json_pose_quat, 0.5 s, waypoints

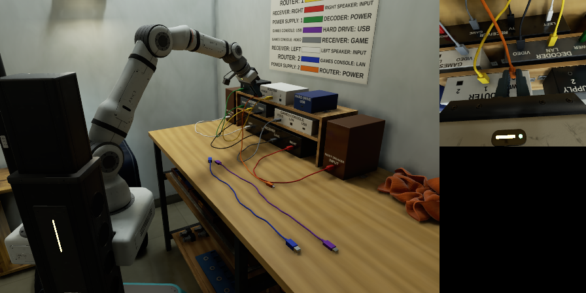R 580 -512 225, 29 -51 -81, 88 48 1, 11. Base. Camera -763 -423 491, 93 6 -36, 5 -100 -3
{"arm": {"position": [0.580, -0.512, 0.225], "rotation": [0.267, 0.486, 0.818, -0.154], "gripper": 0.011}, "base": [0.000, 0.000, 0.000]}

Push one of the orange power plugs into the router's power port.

{"arm": {"position": [0.586, -0.524, 0.225], "rotation": [0.269, 0.481, 0.820, -0.158], "gripper": 0.000}}
